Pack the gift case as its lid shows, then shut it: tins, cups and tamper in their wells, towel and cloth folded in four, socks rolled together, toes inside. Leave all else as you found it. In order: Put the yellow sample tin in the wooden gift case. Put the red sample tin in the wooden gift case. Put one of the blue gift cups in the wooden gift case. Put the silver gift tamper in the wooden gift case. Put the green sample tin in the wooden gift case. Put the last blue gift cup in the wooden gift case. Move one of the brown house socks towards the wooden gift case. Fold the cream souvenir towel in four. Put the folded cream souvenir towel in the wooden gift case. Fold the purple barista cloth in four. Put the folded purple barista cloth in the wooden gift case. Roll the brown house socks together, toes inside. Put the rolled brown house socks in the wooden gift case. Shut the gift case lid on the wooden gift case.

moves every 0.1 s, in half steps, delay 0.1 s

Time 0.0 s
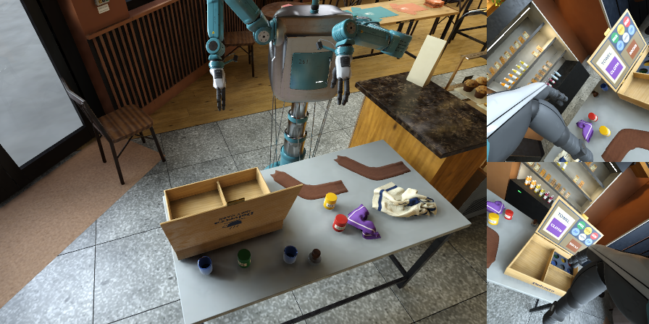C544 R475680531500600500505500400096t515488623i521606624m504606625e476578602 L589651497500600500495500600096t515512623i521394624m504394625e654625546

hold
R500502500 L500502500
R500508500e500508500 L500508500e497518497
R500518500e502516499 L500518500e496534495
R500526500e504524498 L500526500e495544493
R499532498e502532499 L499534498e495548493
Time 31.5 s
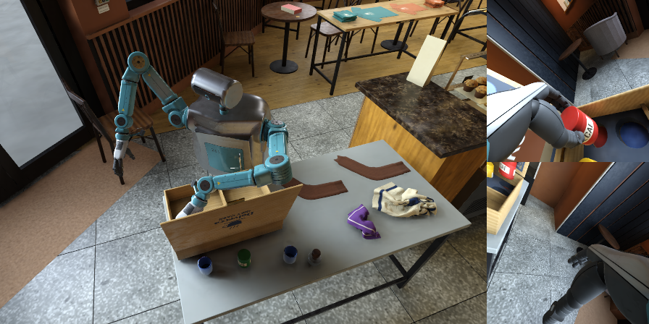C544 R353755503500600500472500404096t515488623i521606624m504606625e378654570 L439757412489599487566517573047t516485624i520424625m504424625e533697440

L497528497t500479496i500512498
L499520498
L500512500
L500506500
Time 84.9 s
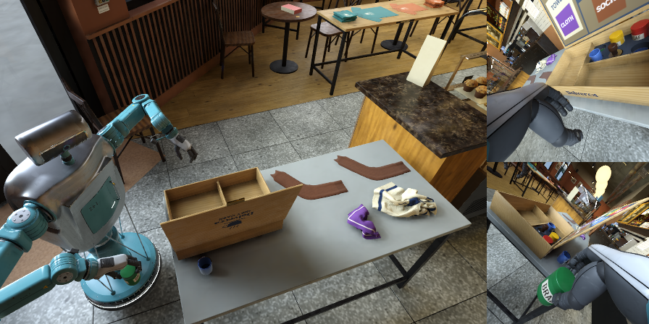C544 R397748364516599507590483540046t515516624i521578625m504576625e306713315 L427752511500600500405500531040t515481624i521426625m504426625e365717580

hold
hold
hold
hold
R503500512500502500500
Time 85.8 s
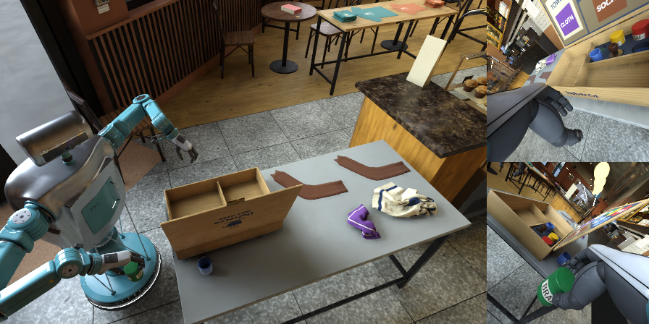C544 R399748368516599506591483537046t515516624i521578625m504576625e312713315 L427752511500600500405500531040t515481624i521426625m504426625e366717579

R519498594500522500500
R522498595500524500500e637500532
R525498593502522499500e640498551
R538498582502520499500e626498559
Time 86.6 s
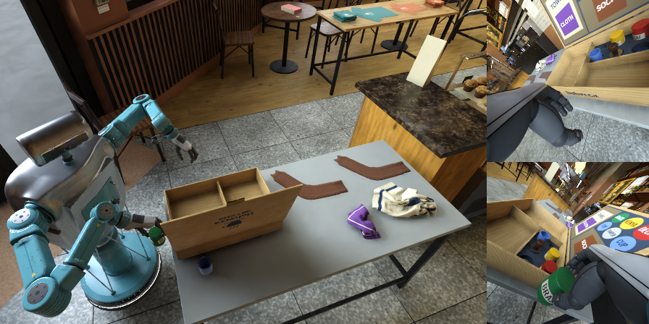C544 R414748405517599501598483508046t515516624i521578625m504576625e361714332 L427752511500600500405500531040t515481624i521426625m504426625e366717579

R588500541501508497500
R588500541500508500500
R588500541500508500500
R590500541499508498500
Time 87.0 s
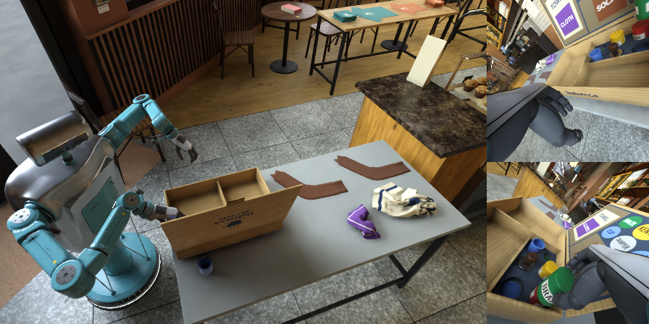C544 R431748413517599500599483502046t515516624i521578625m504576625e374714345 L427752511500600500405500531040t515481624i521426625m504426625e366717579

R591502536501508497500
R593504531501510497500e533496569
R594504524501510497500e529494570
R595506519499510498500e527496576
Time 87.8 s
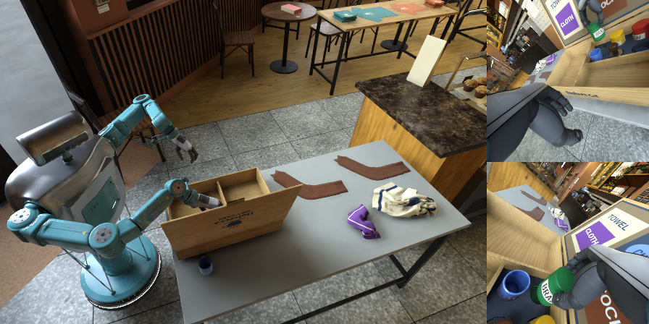C544 R469751426516599497598484488046t515516624i521578625m504576625e388714377 L427752511500600500405500531040t515481624i521426625m504426625e366717579

R513514495
R505508496
hold
hold
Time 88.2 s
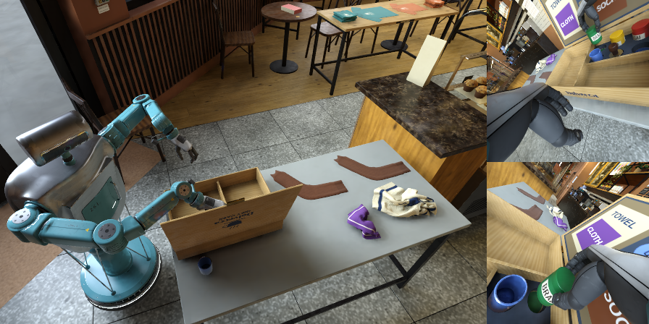C544 R475754425517599497598483486046t515516624i521578625m504576625e388715380 L427752511500600500405500531040t515481624i521426625m504426625e366717579

hold
R501504497
R501510497
R504518494
R506522493
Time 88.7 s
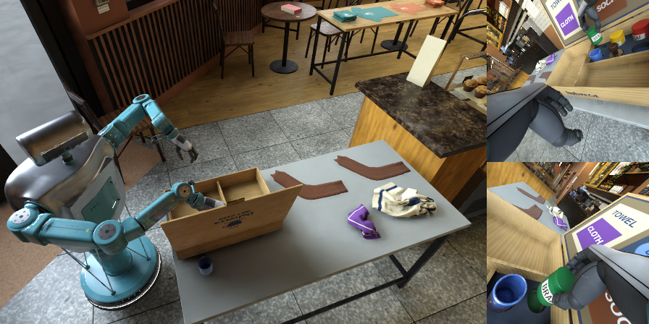C544 R475755425517598497598483486046t515516624i521578625m504576625e388716380 L427752511500600500405500531040t515481624i521426625m504426625e366717579

R504524494
R503524497
R501524497
R500522500
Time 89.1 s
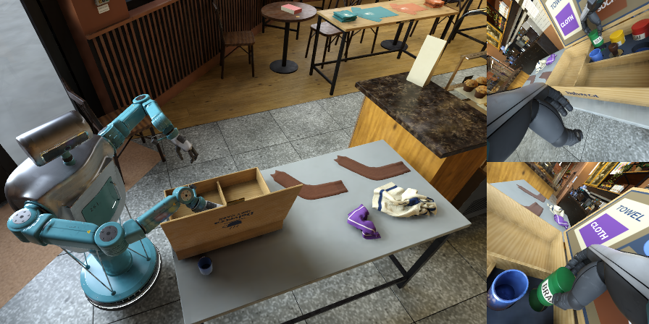C544 R476761424517598497598483486046t515516624i521578625m504576625e388719380 L427752511500600500405500531040t515481624i521426625m504426625e366717579

R500518500
R500512500
hold
hold
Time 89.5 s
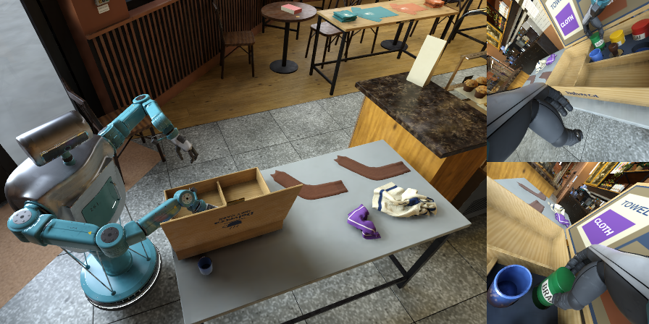C544 R476764424517598497597483486046t515516624i521578625m504576625e388721380 L427752511500600500405500531040t515481624i521426625m504426625e366717579

hold
R500500500
R500504500
R498510501
R499514503
R501518502
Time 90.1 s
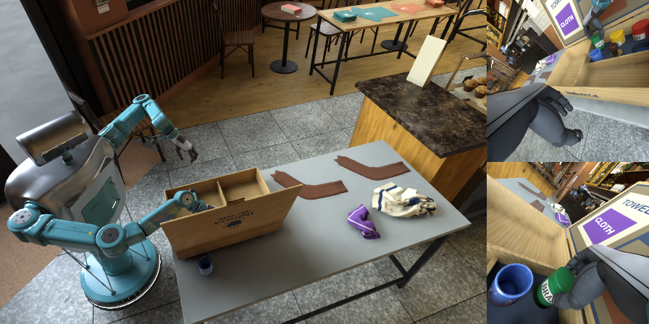C544 R476766424517598498597483486046t515516624i521578625m504576625e388722380 L427752511500600500405500531040t515481624i521426625m504426625e366717579

R500520500e501504502
R499522498
R499518498
R500516500
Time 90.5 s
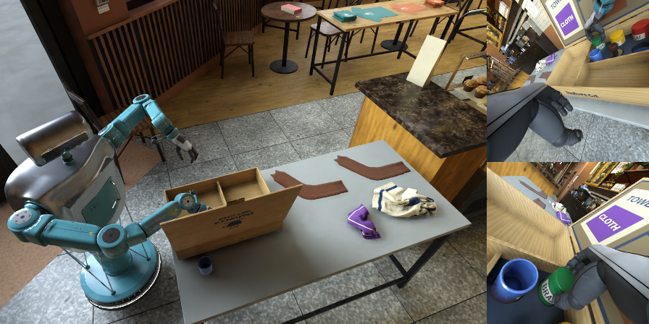C544 R476769424517598497598483486046t515516624i521578625m504576625e388723380 L427752511500600500405500531040t515481624i521426625m504426625e366717579

R500510500
hold
hold
hold
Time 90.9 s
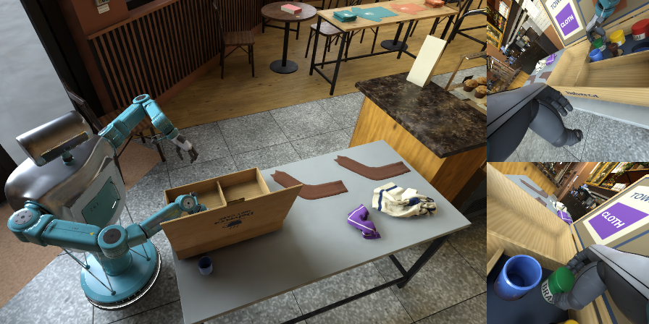C544 R476772424517598497598483486046t515516624i521578625m504576625e388725381 L427752511500600500405500531040t515481624i521426625m504426625e366717579

hold
hold
R501500497
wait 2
Rt501516498i500489499m500496500
R497500499t500505500i500496500m500499500
Rt500499500i500501500m500501500
R498500501t500499500i500501500
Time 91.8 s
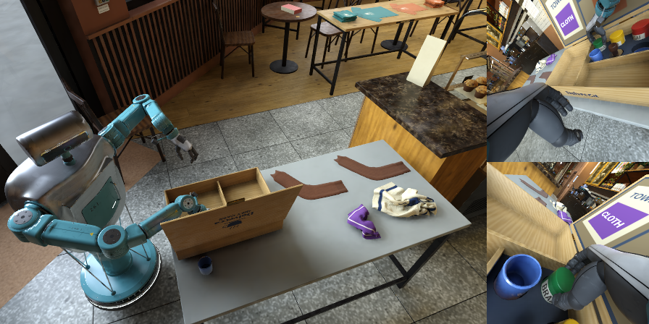C544 R476772424517598497597482486047t515515625i521578626m504576625e388725380 L427752511500600500405500531040t515481624i521426625m504426625e366717579

R498500501t500499500i500502500m500502500
Rt500498500i500502500m500503500
Rt500497500i500503500m500504500
Rm500504500
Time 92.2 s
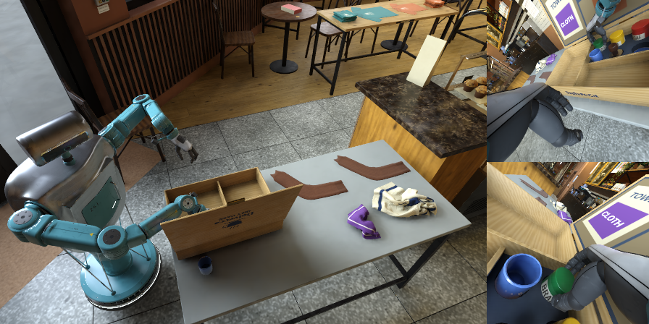C544 R475772424517598497597483486052t514512625i521580626m504579625e387725380 L427752511500600500405500531040t515481624i521426625m504426625e366717579

R500498500
R500492500m499503500
R498484501
R494468500
R487454499m500501500
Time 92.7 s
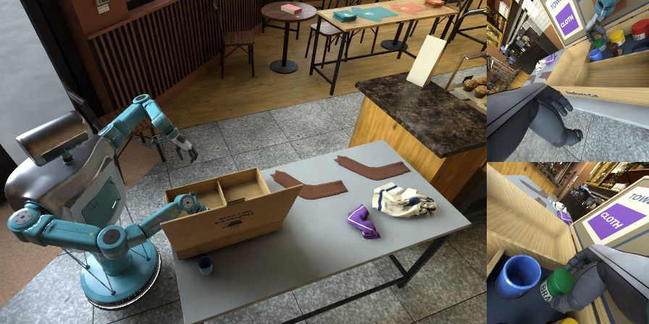C544 R475771424517598497598483486057t514510625i521582626m504582625e388724380 L427752511500600500405500531040t515481624i521426625m504426625e366717579

R470448500500496500500
R451448496500494500500t501501500e492470449
R430458488501492502500
R414472481500492504500
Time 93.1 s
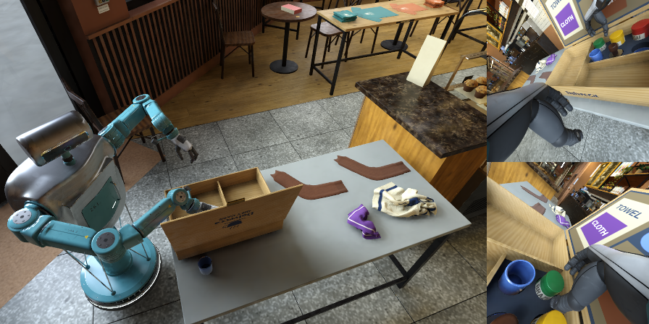C544 R469760424518598498598482488057t515510625i521582626m504583625e387719373 L427752511500600500405500531040t515481624i521426625m504426625e366717579

R408486475500492504500
R404492472500492504500
R403498469500490506500e464496428
R402498467500490506500e460494430
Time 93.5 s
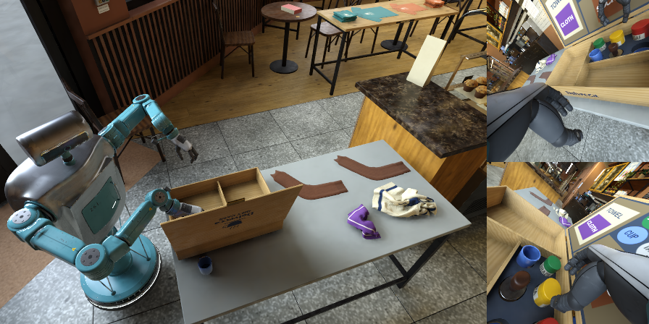C544 R450756419516599499598484494056t515511625i521582626m504583625e381718357 L427752511500600500405500531040t515481624i521426625m504426625e366717579

R405500463500490506500e456496434
R407500458500490506500e449498434
R408502456500490506500e445498434
R409502453500490504500e439498436
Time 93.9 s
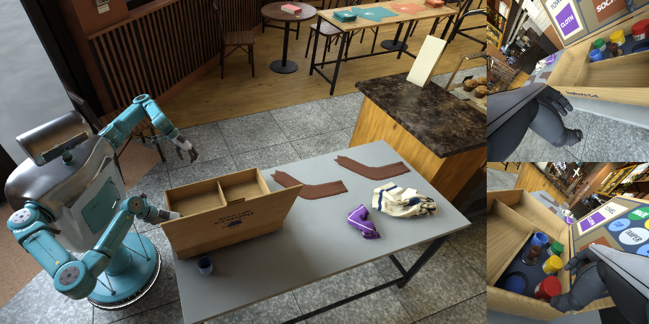C544 R432755412514599500599486501056t515511625i521582626m504583625e371717342 L427752511500600500405500531040t515481624i521426625m504426625e366717579

R411502452500490504500
R415500451500488506500
R436502444500484506500
R467504436500478504500
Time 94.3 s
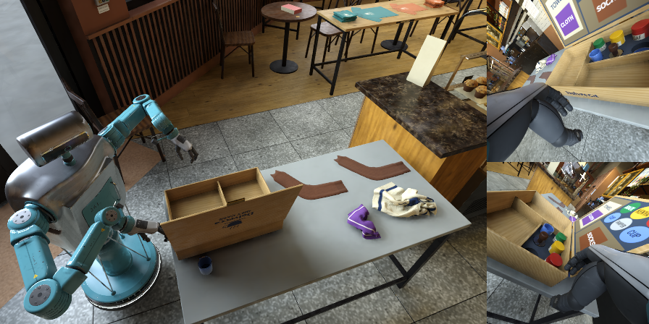C544 R410755401511599501599489510056t515511625i521582626m504583625e356717328 L427752511500600500405500531040t515481624i521426625m504426625e366717579

R502506426499472503500
R528504415500466500500
R541502410501464497500
R545502410501464497500
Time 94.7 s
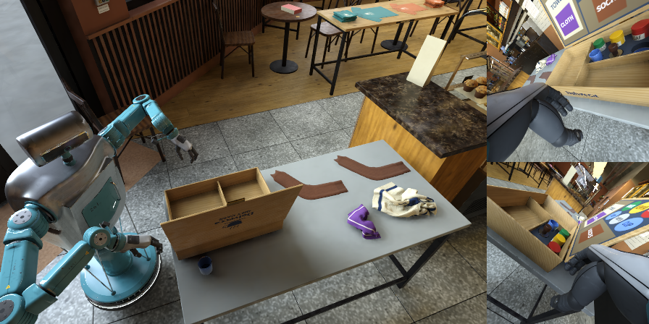C544 R409756385509600503595491529056t515511625i521582626m504583625e337717319 L427752511500600500405500531040t515481624i521426625m504426625e366717579

R548504417501464497500
R554506430500466496500e505498502
R564508461500470496500
R574510496499472498500
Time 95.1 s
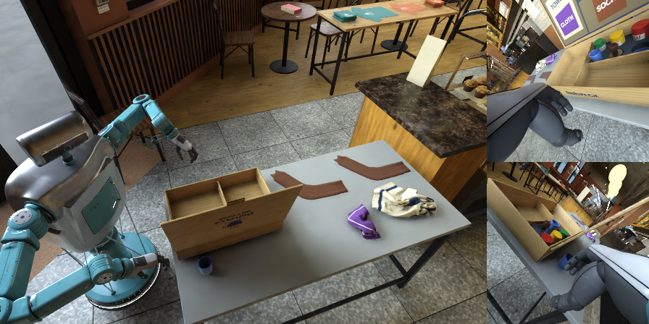C544 R419757368510599507584488553056t515511625i521582626m504583625e331717317 L427752511500600500405500531040t515481624i521426625m504426625e366717579

R583516522500476500500
R591516536499478498500
R590516541499478498500
R591516543499480498500
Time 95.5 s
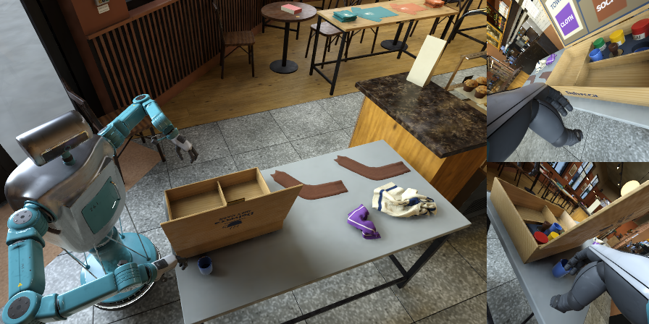C544 R436760371509599509573487567056t515511625i521582626m504583625e349720324 L427752511500600500405500531040t515481624i521426625m504426625e366717579

R586518540501482497500
R578520537501484497500
R559524532499488498500
R539526525497494499500
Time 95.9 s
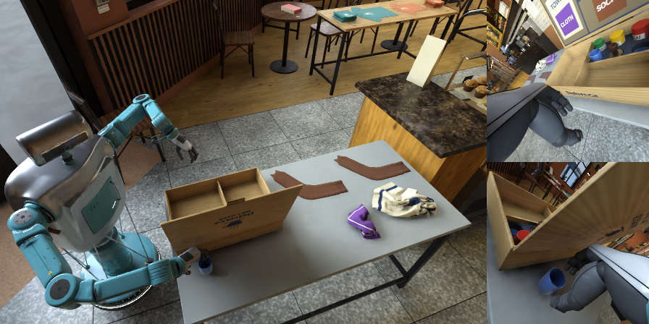C544 R455763379508599512562486577056t515511625i521582626m504583625e368723340 L427752511500600500405500531040t515481624i521426625m504426625e366717579

R521520515499498498500
R509514507
hold
hold
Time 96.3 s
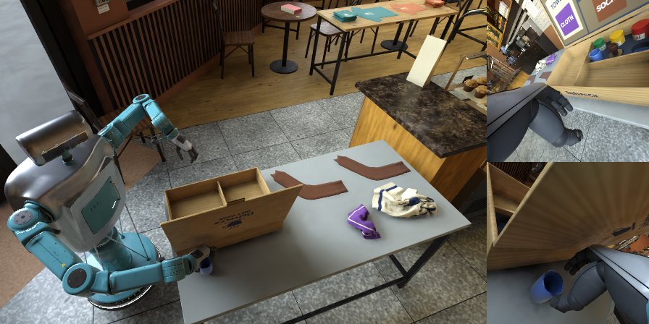C544 R460768383508599511559486579056t515511625i521582626m504583625e374725347 L427752511500600500405500531040t515481624i521426625m504426625e366717579

R500500500
hold
Rt500497500i500503500m500503500
R499504503498502501500i500504500e501494497
R500508506i500503500e502494499
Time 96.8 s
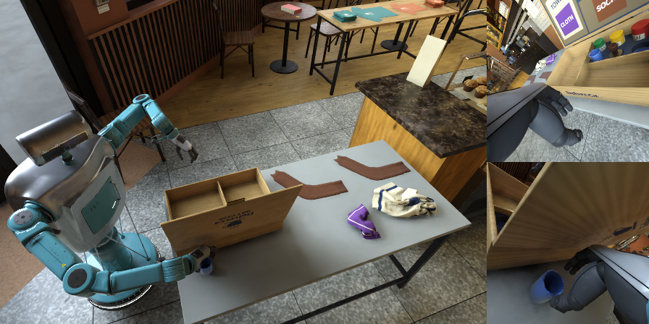C544 R460768384509599511559486579057t515511625i521583626m504583625e374725347 L427752511500600500405500531040t515481624i521426625m504426625e366717579

R501514508497504503500
R502518510497504503500
R501520508496504502500
R498520505498502501500
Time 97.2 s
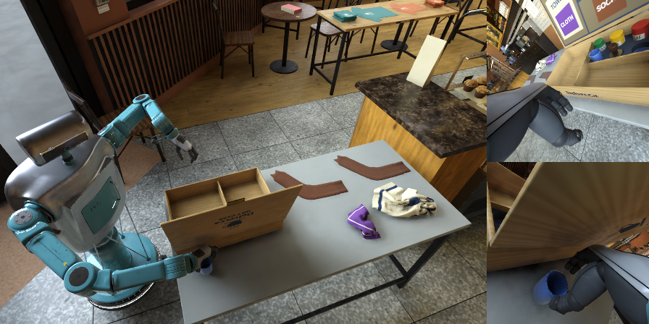C544 R460772385507599509562489578062t515508625i521586626m504586625e375725348 L427752511500600500405500531040t515481624i521426625m504426625e366717579

R499522503
R499522503
R499518503
R500512500
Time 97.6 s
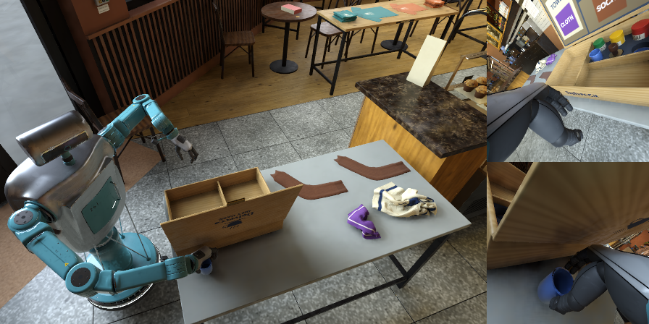C544 R460776386507599508562489577062t515508625i521586626m504586625e375727348 L427752511500600500405500531040t515481624i521426625m504426625e366717579

R500506500
hold
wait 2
Rt500505500i500495500m500494500
Rt500511500i500490500m500489500
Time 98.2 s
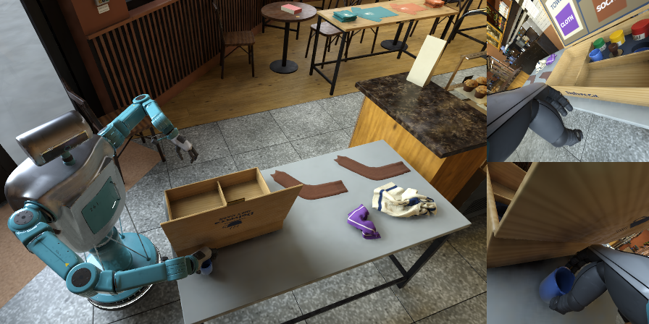C544 R460777386507599508562489577062t515508625i521586626m504586625e374728348 L427752511500600500405500531040t515481624i521426625m504426625e366717579

Rt500511500i500489500m500489500
Rt500501500i500501500m500501500
Rt501506499i500498499m500503499
Rt501512498i500494499m500500499
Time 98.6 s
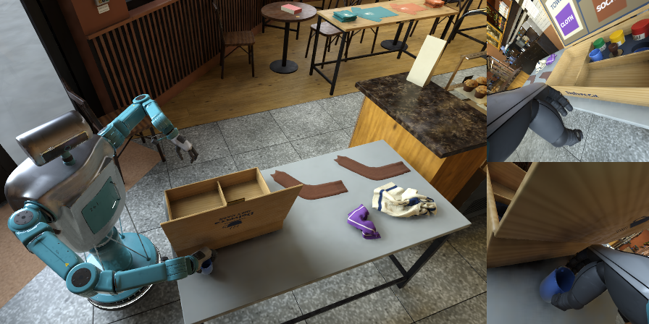C544 R460777386507599508562489577048t515514625i521579626m504577625e375728348 L427752511500600500405500531040t515481624i521426625m504426625e366717579

Rt501513498i499492499
Rt501515498i499487499m501493500
Ri499486498
Rm500494499
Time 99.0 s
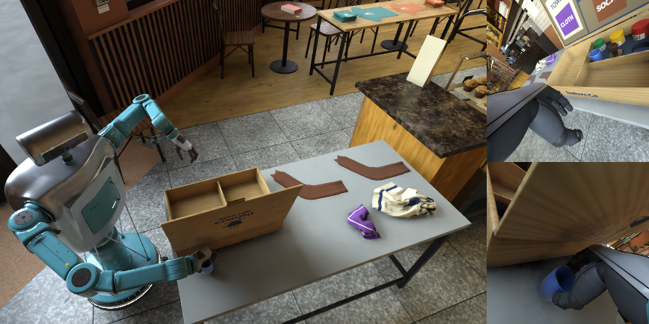C544 R460777386507599508562489577047t515517624i521580625m504578625e374728348 L427752511500600500405500531040t515481624i521426625m504426625e366717579

Rt501516497i500488498
R500496500
R501490497
R500476496
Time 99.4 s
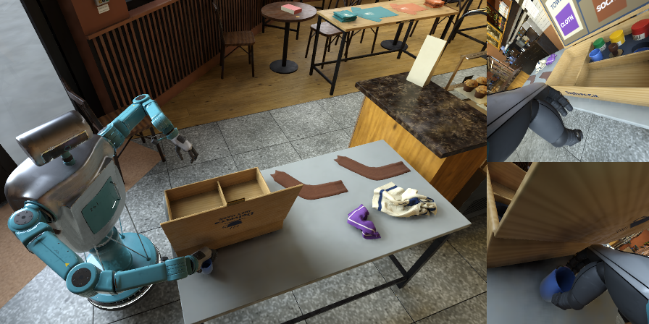C544 R460777386507599508562489577047t515516624i521579625m504576625e375728348 L427752511500600500405500531040t515481624i521426625m504426625e366717579

R500462494
R496450491
R492448486500502500500
R478454479500506500500
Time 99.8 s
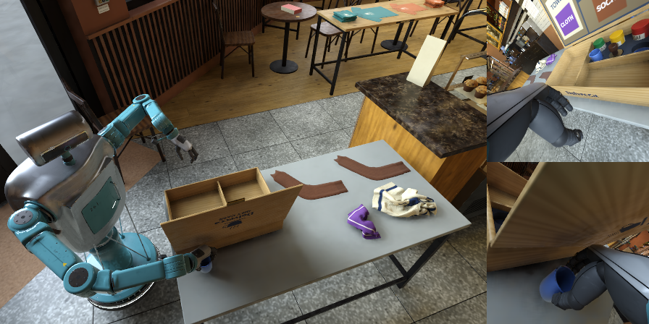C544 R460770385507599508562489577047t515516624i521579625m504576625e374724347 L427752511500600500405500531040t515481624i521426625m504426625e366717579

R456460471500512500500e456474440
R435468462500516500500
R420472457501520502500
R413476458501522502500
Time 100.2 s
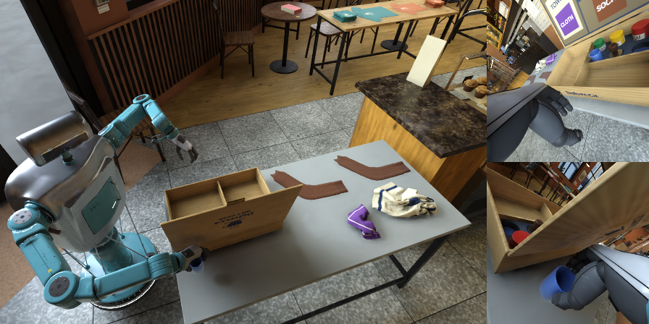C544 R451761379508599507568489572047t515516624i521579625m504576625e365719335 L427752511500600500405500531040t515481624i521426625m504426625e366717579

R413476456501522502500
R413476456501522502500
R413476456500522500500
R417478467500522500500
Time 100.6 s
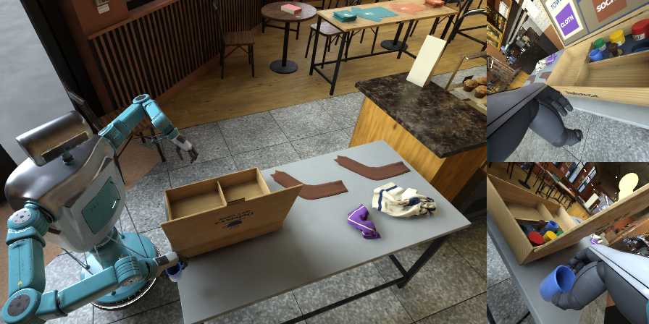C544 R435757370508599506578490561047t515516624i521579625m504576625e345716322 L427752511500600500405500531040t515481624i521426625m504426625e366717579

R427480487501524502500e425482477
R441486515501528502500
R454490547501532502500
R463494567501534502500
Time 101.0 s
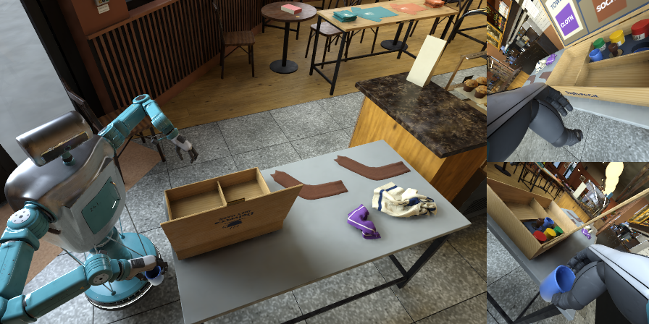C544 R417752366510599504589489543047t515516624i521578625m504576625e329713316 L427752511500600500405500531040t515481624i521426625m504426625e366717579

R467496576501536502500
R469496578501536502500
R469494578500536500500
R471494577500536500500
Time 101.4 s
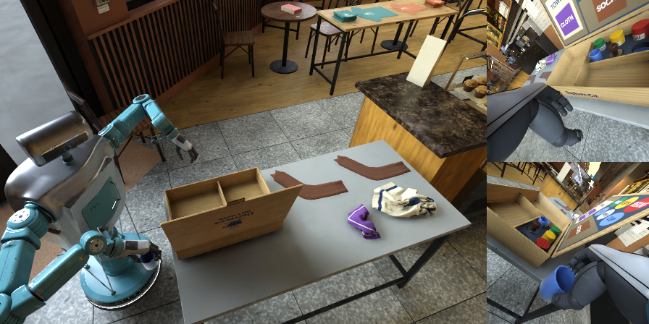C544 R410751379510600502597490522047t515516624i521578625m504576625e335712318 L427752511500600500405500531040t515481624i521426625m504426625e366717579

R474496578502538499500e604484552
R486496577502538499500e612480568
R509496574500536500500e615482585
R532498571501536502500e606486601
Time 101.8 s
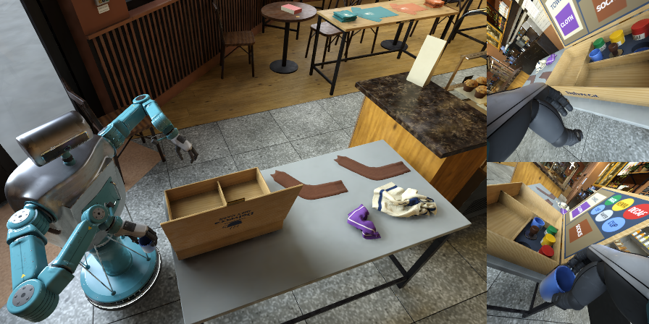C544 R404750398511599499599489492047t515516624i521578625m504576625e357709329 L427752511500600500405500531040t515481624i521426625m504426625e366717579

R553500571501536502500e592478603
R564500571500536500500e575454608
R566500570500536500500e557434613
R564500567500534500500e543446610
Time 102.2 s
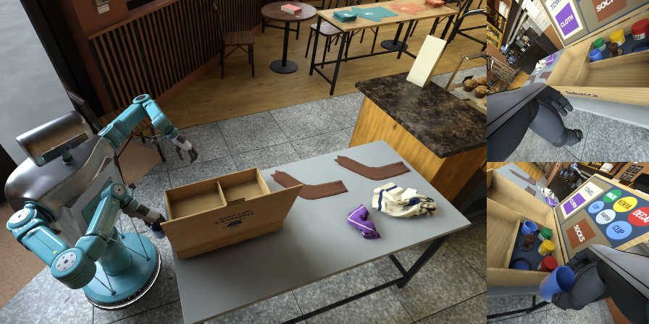C544 R414750413509600496593490466047t515516624i521578625m504576625e377703350 L427752511500600500405500531040t515481624i521426625m504426625e366717579

R559506560500532500500e536484598
R551516546501526497500e528510577
R541524531501520497500e519518557
R529528518500514500500e512516540
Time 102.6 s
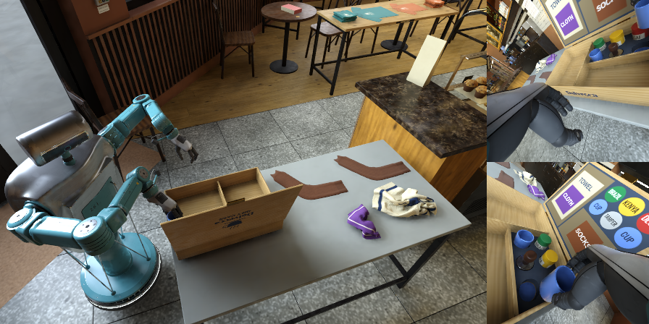C544 R427752425508599494583490445047t515516624i521578625m504576625e385698372 L427752511500600500405500531040t515481624i521426625m504426625e366717579

R515532511
R507534506502502499500
R503534501
R500532500
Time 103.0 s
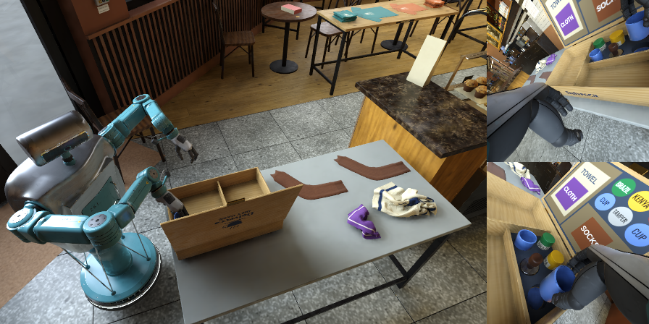C544 R431758428508600494579490439047t515516624i521578625m504576625e387702377 L427752511500600500405500531040t515481624i521426625m504426625e366717579

R500530500499500498500
R498526501
R500516500
R500508500
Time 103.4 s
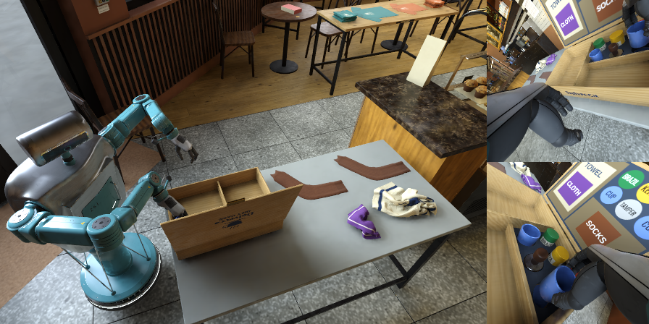C544 R431765428508599493578489439047t515516624i521578625m504576625e388706378 L427752511500600500405500531040t515481624i521426625m504426625e366717579

hold
hold
hold
R498502501
R497504499502500499500
